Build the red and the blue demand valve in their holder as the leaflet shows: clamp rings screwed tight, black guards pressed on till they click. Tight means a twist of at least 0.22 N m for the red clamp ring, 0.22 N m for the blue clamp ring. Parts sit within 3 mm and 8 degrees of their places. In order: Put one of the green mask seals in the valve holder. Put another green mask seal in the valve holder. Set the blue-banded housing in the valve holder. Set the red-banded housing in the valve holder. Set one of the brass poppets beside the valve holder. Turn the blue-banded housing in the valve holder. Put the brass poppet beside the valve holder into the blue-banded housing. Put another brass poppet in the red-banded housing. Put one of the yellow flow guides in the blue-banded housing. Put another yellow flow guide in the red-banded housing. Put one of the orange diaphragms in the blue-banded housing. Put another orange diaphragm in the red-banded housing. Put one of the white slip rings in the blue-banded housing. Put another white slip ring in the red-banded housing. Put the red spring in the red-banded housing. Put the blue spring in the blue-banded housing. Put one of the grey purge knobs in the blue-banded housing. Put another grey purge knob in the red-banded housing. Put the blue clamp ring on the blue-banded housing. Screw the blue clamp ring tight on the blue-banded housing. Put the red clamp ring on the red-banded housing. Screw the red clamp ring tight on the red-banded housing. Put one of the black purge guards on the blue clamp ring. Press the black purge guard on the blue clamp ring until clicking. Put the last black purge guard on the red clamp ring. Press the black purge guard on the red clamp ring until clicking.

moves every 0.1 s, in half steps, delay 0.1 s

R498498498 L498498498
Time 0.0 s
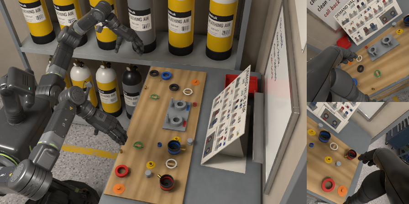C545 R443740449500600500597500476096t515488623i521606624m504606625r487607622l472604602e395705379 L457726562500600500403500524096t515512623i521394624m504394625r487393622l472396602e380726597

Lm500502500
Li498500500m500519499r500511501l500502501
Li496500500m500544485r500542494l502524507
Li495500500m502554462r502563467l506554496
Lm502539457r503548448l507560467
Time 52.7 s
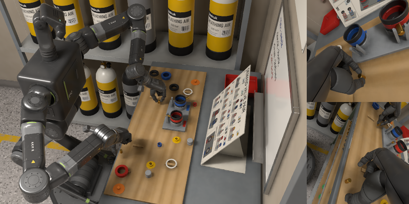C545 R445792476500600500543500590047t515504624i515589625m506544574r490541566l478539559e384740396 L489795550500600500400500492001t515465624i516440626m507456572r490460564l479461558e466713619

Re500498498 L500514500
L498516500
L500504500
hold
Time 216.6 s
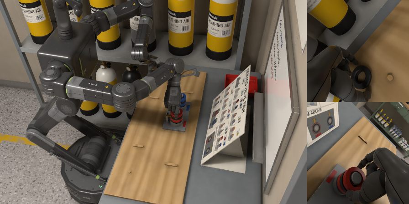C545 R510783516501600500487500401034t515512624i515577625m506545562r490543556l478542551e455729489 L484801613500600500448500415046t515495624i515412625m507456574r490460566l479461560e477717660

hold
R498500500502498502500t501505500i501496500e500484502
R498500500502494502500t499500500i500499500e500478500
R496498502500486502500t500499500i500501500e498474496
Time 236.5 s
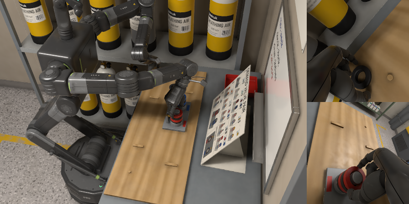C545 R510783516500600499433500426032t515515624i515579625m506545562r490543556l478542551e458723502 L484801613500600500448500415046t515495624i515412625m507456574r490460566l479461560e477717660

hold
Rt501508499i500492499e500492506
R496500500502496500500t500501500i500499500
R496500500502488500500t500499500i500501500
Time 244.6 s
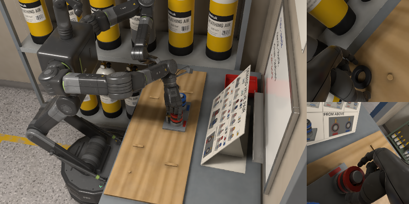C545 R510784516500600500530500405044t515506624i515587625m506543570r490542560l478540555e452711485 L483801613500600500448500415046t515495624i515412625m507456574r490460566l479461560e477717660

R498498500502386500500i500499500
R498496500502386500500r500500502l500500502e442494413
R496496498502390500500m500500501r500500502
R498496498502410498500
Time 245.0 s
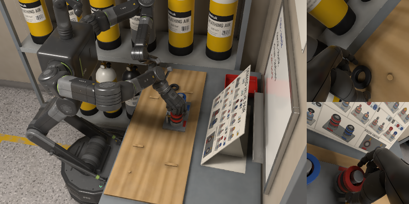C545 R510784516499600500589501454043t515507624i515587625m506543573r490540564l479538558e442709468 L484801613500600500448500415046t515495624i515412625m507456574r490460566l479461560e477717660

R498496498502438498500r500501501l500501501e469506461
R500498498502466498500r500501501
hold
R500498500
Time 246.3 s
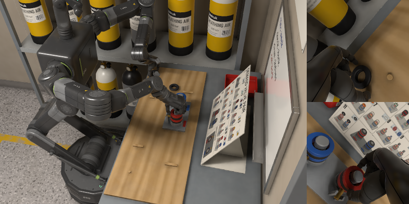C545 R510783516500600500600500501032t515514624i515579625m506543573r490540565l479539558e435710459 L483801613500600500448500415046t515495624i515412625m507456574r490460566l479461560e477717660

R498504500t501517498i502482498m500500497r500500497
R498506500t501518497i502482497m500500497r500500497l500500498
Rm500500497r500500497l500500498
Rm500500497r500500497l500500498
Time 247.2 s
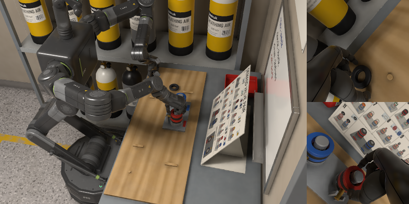C545 R510784516500600500600500499031t514515624i515578625m506543565r490541557l479540552e435710460 L483801613500600500448500415046t515495624i515412625m507456574r490460566l479461560e477717659

R496506500500538500500
R498506500500546500500
R498504498500550502500t504518498m500501499r500501499
R498506498498552502500
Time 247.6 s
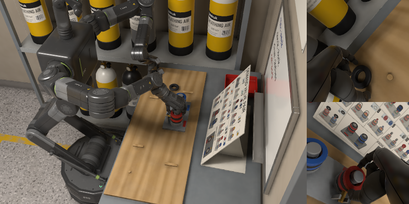C545 R510784516500600501596500474031t513515624i515578625m506544563r490542557l478541551e438710463 L483801613500600500448500415046t515495624i515412625m507456574r490460566l479461560e477717659

R496506500498552500500
R496504500498552500500
R498504500500550500500
R498506500500550500500
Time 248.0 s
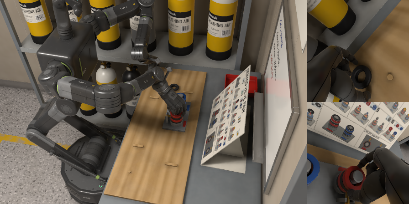C545 R510784516500600500581500442032t514515624i515578625m506545562r490542556l478541551e443711469 L483801613500600500448500415046t515495624i515412625m507456574r490460566l479461560e477717659

R498506500500552500500
R496504500500552502500
R498504500500552502500
R498506500498552500500
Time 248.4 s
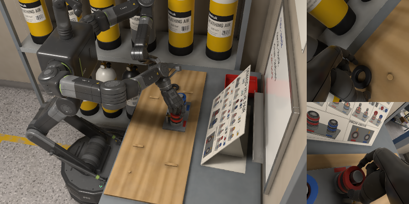C545 R510784516500600501557501418032t513515624i516578625m506545562r490542556l478541551e448713476 L483801613500600500448500415046t515495624i515412625m507456574r490460566l479461560e477717659

R496506500498552500500t507518497r500501500
R496504500500552500500
R496504500500552500500
R498504500500552500500
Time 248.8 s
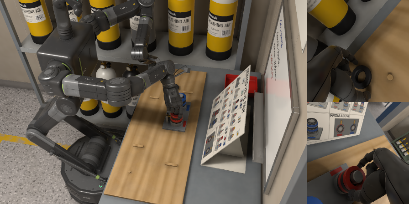C545 R510784516500600501526500403031t511515624i516578625m506545562r490543556l478541551e452716483 L483801613500600500448500415046t515495624i515412625m507456574r490460566l479461560e477717659

R498504500500552502500t510518498i499483498
R496498500500488500500t512518497
hold
R494498498
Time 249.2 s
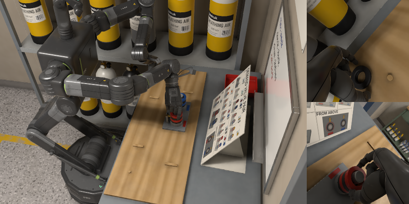C545 R511784516500600500516500401031t513516624i515579626m506545562r490543556l478541551e454718487 L484801613500600500448500415046t515495624i515412625m507456574r490460566l479461560e477717659

hold
hold
R498500500500504500500
R498502500500508500500
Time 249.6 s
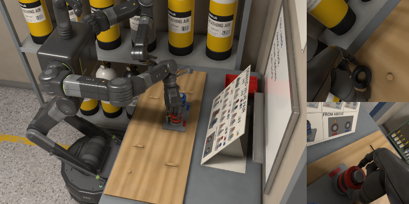C545 R510784516500600500519500402031t515516624i515579626m506545562r490543556l478541551e453718485 L484801613500600500448500415046t515495624i515412625m507456574r490460566l479461560e477717660

R498504500500512500500
R498504498500512500500
R498504500502510500500
R498504500502510500500
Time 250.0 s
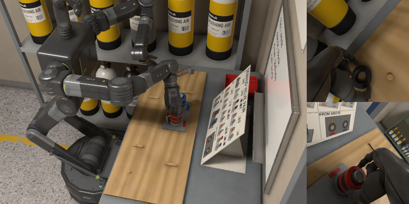C545 R510784516501600500514500401031t514516624i515579626m506545562r490543556l478541551e453718486 L483801613500600500448500415046t515495624i515412625m507456574r490460566l479461560e477717660

hold
R496504500500506500500
hold
hold
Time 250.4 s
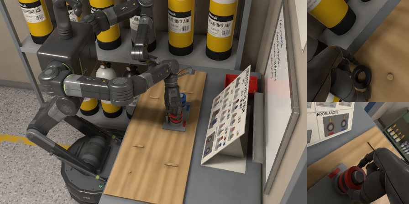C545 R511784516501600500511500401031t513516624i515579626m506545562r490543556l478541551e454719486 L483801613500600500448500415046t515495624i515412625m507456574r490460566l479461560e477717660

R498498498500500500500
hold
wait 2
R498498498500500500500
Rt510518498
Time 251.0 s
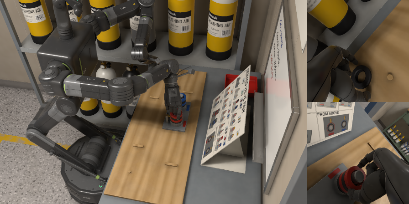C545 R511784516501600500512500401031t514516624i515579626m506545562r490543556l478541551e454719486 L483801613500600500448500415046t515495624i515412625m507456574r490460566l479461560e477717660

hold
hold
Rt507516498i500485498 Lt500498500i500503500
Rt503507499i500494499 Lt500492500i500506500
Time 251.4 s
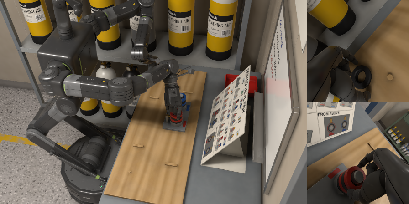C545 R510784516501600500513499401032t514515624i515579626m506545562r490543556l478541551e453718486 L483801613500600500448500415046t515495624i515412625m507456574r490460566l479461560e477717660

Rt500499500i500501500 Lt500495500i500506500
Ri500501500 Lt500495500i500506500
Rt501499500i500502500 Lt500497500i500505500
Rt501499500i500502500 Lt500497500
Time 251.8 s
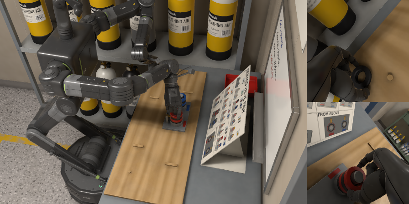C545 R511784516501600500512500401035t513513624i515580626m506545562r490543556l478541551e453718486 L484801613500600500448500415035t515488624i515420625m507456574r490460566l479461560e477717660

Rt501496500i500504500m500500501 Lt500501500i499500500
Rt501490500i500509500m500499505r500500503l501498503 Lt500498500i500503500m500500499r500500499l500500499
Rt501491500i500507500m500499506r500498506l500498505 Lm500500498r500500498l500500498
Rt501496500m500500506r500496505l500499504 Lt500497500r500500497
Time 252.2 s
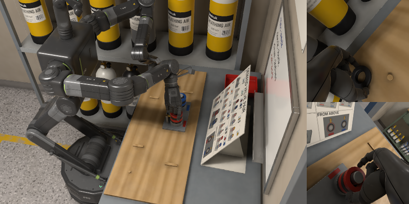C545 R511784516501600500512499401045t514506624i515588626m506544566r490543558l479540552e454719486 L484801613500600500448500415032t515487624i515422625m507456573r490460565l479461559e477717660

Rm500500506r500498505l500500505 Lt500497500i500503500m500500498l500499498
R496498500500502500500m500499505r500499504
R496500500502504500500r500501503l501499503 Lt500497500r500499499
R496494500502504500500m500500502r500500502l501500501 Lt500497500i500503500
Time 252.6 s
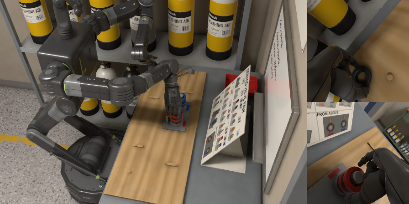C545 R510784516501600500511499401047t515504624i515589626m506543573r490540565l478539558e454719486 L484801613500600500448500415031t515486624i515423625m507456571r490460563l478460557e477717660

R498486498l500500501
R498476498 Lt500498500i500502500
R498472500 Lr500500501
R498468500500498500500 Lt500499500i500501500
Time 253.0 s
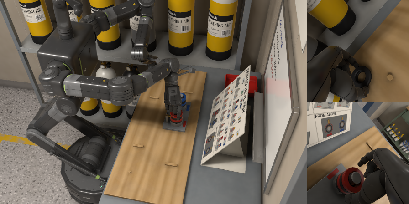C545 R510781516501600500509500400048t515504624i515589626m506544574r490540566l478539559e453718486 L484801613500600500448500415030t515485624i515424625m507456571r490459562l478460557e477717660

R498466498500494500500 Lm500500501l501500501
R494466498500482500500
R490466498500470500500 Lr500500501
R486470496500462500500
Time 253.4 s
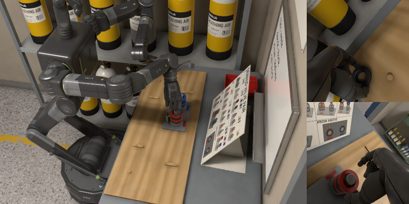C545 R510775516501600500517500402048t515504624i515589626m506544574r490540566l478539559e452714485 L484801613500600500448500415030t515485624i515424625m507456572r490459564l479460558e477717660

R482470494500460500500e477472463
R478474493500460500500e473472459 Lm500500501
R476476493500460500500
R472484493500460500500
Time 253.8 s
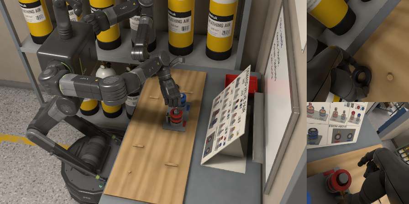C545 R507769515501600500544500410048t515504624i515589626m506544574r490540566l478539559e448709477 L483801613500600500448500415030t515485624i515424626m507456572r490459564l479460558e477717659

R472482491500460500500
R470484491500460500500
R470486491500460500500
R468488491500460500500
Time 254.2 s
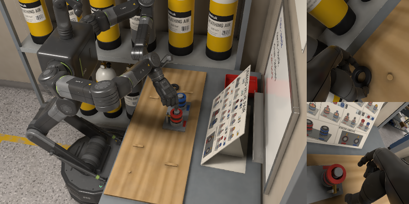C545 R502766514501600500567499426048t515504624i515589626m506544574r490540566l478539559e441707468 L483801613500600500448500415030t515485624i515424626m507456573r490459564l479460558e477717660

R468490491500460500500e459496455
R468490493502460500500e457496457 L498492500
R466492493500460500500e455496457 L498482500l500501501
R466494491500462500500 L496464494500506500500
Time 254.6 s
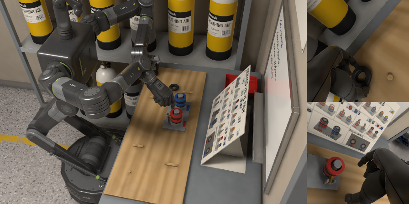C545 R496765512501600500585500447048t515504624i515589626m506544574r490540566l478539559e433706459 L483800613500600500448500415030t515485624i515424626m507456573r490459564l479460558e476717660

R468494491500462500500 L494448486500514500500
R468496491500460502500 L485436468500524500500
R468496491500460502500 L475430445500532500500
R466498491500460500500 L470436423500538500500e514456438
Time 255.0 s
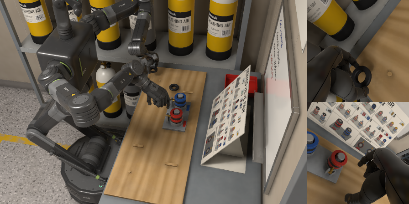C545 R489764511500600499596500472048t515504624i515589626m506544574r490540566l478539559e424707451 L482790609500600499438500421030t515485624i515424626m507456573r490459564l479461559e475712660

R466498491502460500500e449510467 L468446409500538500500e518458418
R468500491502460500500 L470454403500538500500t499499500
R468498493500460500500 L476458399500538500500
R466506495500460500500 L485468398500538500500
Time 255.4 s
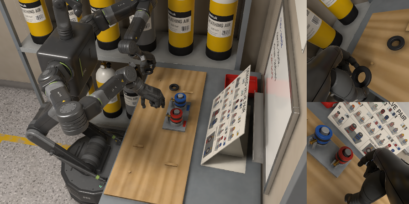C545 R483764509500600500600500500048t515504624i515589626m506544574r490540566l478539559e414709444 L476779591500600500420500440031t515485624i515424626m507456573r490459564l479461559e479703646

R468502495500460500500 L497472396500538500500t500499500
R474506495500464500500 L515476398500538500500e502480436
R478508495500470502500 L530478401498538500500i500501500
R484508498500478502500 L550482407498538500500
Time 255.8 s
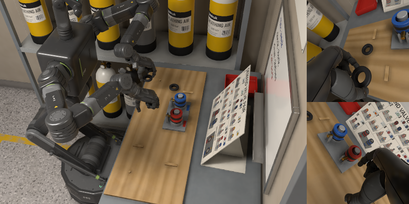C545 R478765507500600499597500526048t515504624i515589626m506544574r490540566l478539559e405713440 L477774570500600501407500463031t514486625i515424626m507456573r490459564l479461559e481700630

R490506500500484500500 L566486418498538500500
L580490430498538500500t501499500
L590494440498538500500e504510502
L597498450498538498500e504512504
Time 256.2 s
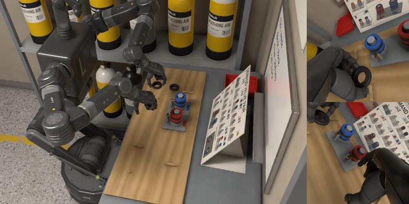C545 R476767507500600500594500535048t515504624i515589626m506544574r490540566l478539559e402715438 L491772553499600500401499489031t515486625i515424626m507456573r490459564l479461559e481700624

L601500458498538498500e506518508
L595504468498534498500t500499500e508526508
L583506478498530498500e508526508
L560508487498522500500e506522506
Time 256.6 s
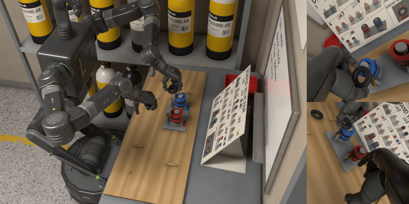C545 R476767507500600500594500535048t515504624i515589626m506544574r490540566l478539559e402715438 L509773544499600501401499514031t515486625i515424626m507456573r490459564l479461559e482703625

L540508495498514498500e504516504
L520508500498508498500e502508506
L508502502
hold
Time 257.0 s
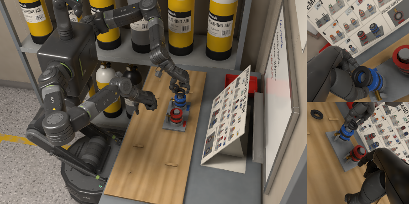C545 R476767507500600500594500535048t515504624i515589626m506544574r490540566l478539559e402715438 L517774542500600500403500524031t515486625i515424626m507456573r490459564l479461559e483707625

hold
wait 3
R498498504 L500498504
hold
L498498504
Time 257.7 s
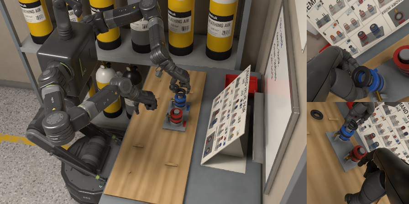C545 R476767507500600500594500535048t515504624i515589626m506544574r490540566l478539559e402715438 L517775543500600500403500523031t515486625i515424626m507456573r490459564l479461559e483706626

R500498504
hold
hold
L498500502
L498504502
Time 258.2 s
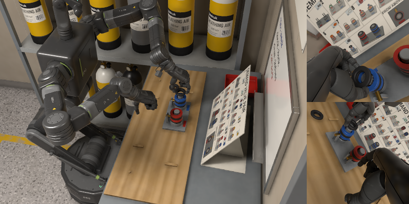C545 R476767507500600500594500535048t515504624i515589626m506544574r490540566l478539559e403714438 L517775543500600500403500523031t515486625i515424626m507456573r490459564l479461559e483707626

L498510502
L498514502
L498514502t499499500
L498514502
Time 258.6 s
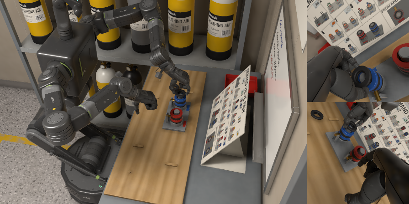C545 R476767507500600500594500535048t515504624i515589626m506544574r490540566l478539559e403714438 L517777543500600500403500523031t515486625i515423626m507456573r490459564l479461559e483708625

L498512502
L498510502t500498500
L498506502
L500502502
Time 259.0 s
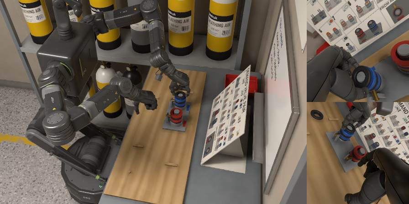C545 R476767507500600500594500535048t515504624i515589626m506544574r490540566l478539559e403714438 L517780543500600500403500523032t514486625i515423626m507456573r490459564l479461559e484709625

L500500502
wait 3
Lt500499500i500501500
Lt500499500i500500501
Lt500501500i500499500
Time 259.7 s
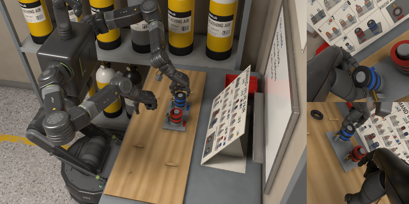C545 R476767507500600500594500535048t515504624i515589626m506544574r490540566l478539559e403714438 L517780543500600500403500523032t514486625i515423626m507456573r490459564l479461559e484710625

Lt500502500i500498500
Lt500503500i500497499
Lt500503500i500496500
Lt500506500i500493500m500500501r500500501
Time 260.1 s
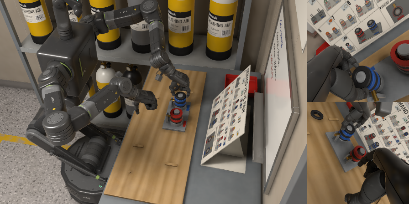C545 R476767507500600500594500535048t515504624i515589626m506544574r490540566l478539559e403714438 L517780543500600500403500523035t514488625i515421626m507456573r490459564l479461559e484710625

Lt500503500l500500501
hold
Lt501500500m500500501r500500501
L498492502
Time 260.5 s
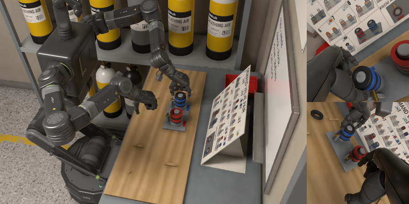C545 R476767507500600500594500535048t515504624i515589626m506544574r490540566l478539559e403714438 L517780543500600500403500523042t514492625i515414626m507456574r490459565l479461559e484710625

L496484502
L496474504
L496472504
L496478504
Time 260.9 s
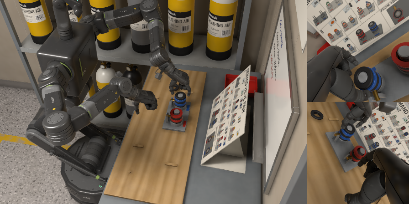C545 R476767507500600500594500535048t515504624i515589626m506544574r490540566l478539559e403714438 L517777543500600500403500523042t515492625i515414626m506456574r490459566l479461560e483709625

L498488502
R498498502
hold
hold
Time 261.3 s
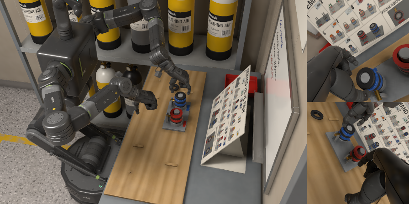C545 R476767507500600500594500535048t515504624i515589626m506544574r490540566l478539559e403714438 L517775543500600500403500523042t515492625i515414626m506456574r490459566l479461560e483707626

Lt500499500i501501500
Lt500493500i501507500
Lt500490500i500510500
Lt500490500i500511500
Lt500491500i500511500
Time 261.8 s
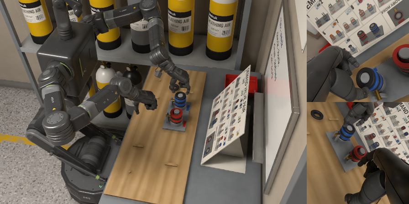C545 R476767507500600500594500535048t515504624i515589626m506544574r490540566l478539559e402715438 L517775543500600500403500523031t515485625i515422626m506456574r490459566l479461560e483707626

Lt500492500i500506500
Lt500499499i500505499
Lt500498499i500505499m500500498r500500498l500499498
L498504502t500500499i500501500m500501500r500501500l501500500
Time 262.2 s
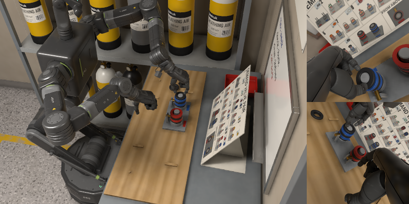C545 R476767507500600500594500535048t515504624i515589626m506544574r490540566l478539559e402715438 L517775543500600500403500523019t515478624i515431625m507456574r490459566l479461560e483707626

L498510502t500497500i500502500m500500499r500500499l500500499
L498514502m500500499r500500499l500500499
L498512504m500500498r500499498
L498512504i500498500m500500502r500500502l500500501
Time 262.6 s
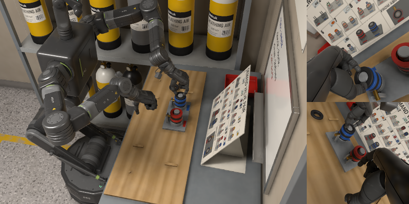C545 R476767507500600500594500535048t515504624i515589626m506544574r490540566l478539559e402715438 L516777543500600500403500523015t515475624i516434625m507456572r490460564l478461558e483709626

L498514504r500500502
L498518504i499497500
L498522504i499496501
L498524504
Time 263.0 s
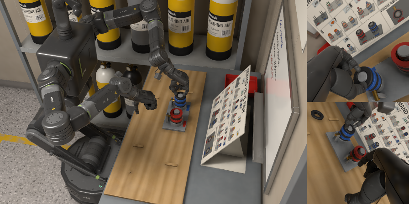C545 R476767507500600500594500535048t515504624i515589626m506544574r490540566l478539559e403714438 L516778543501600499403501523015t515475624i515433624m507456574r490459566l478461559e484710626

Lt500498500i500499500m500500499
L500522504m500500498r500500498l501500499
L500522504502500504500m500500497l501500498
Li500499501r500500498
